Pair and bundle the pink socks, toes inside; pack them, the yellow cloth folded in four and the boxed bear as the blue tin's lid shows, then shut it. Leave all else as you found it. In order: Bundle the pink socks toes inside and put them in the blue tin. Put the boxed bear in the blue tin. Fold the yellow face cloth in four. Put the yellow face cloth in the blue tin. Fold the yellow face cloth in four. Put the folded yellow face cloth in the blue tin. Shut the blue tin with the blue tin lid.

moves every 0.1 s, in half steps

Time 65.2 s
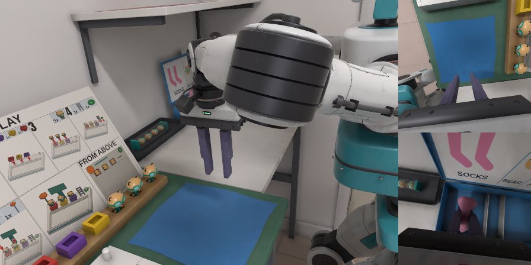C524 R490602557469594515545500589018e586542538 L503591399504600508411500545033e515517320

R498556500495498487500
R498544500495498489500
R500536500496500491512
R500520500
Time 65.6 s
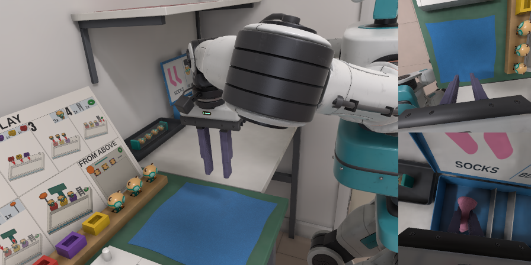C524 R490611557477597511545500589018e579545533 L503591399504600508411500545033e515517320

R500504500500500500540
R500498500500498500540
R500498500500498500540
R498496500500500500540
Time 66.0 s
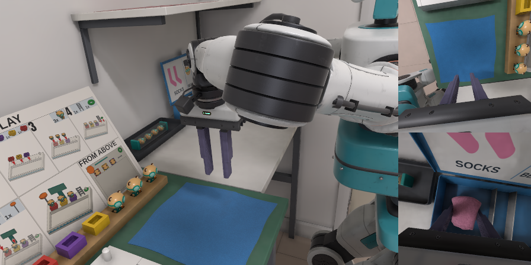C524 R490611557477597511545500589075e579546533 L503591399504600508411500545033e515517320

R500496500500500500523
hold
hold
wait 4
R503460497
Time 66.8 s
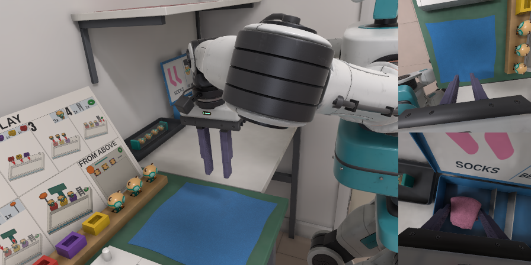C524 R490611557477597511545500589088e579545533 L503591399504600508411500545033e515517320

R511422493
R518408488
R526420478500502500495
R537448457503504503500
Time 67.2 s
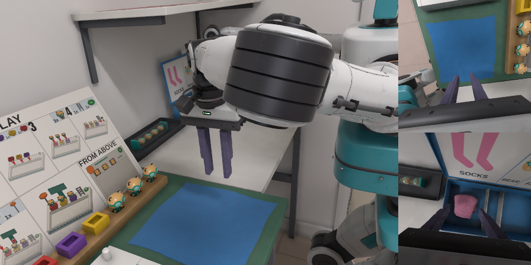C524 R493593554476596512545500589088e583538536 L503591399504600508411500545033e515517320

R547476438504506507490
R554494430504506507500
R555500428503506505496
R555504428503506505500
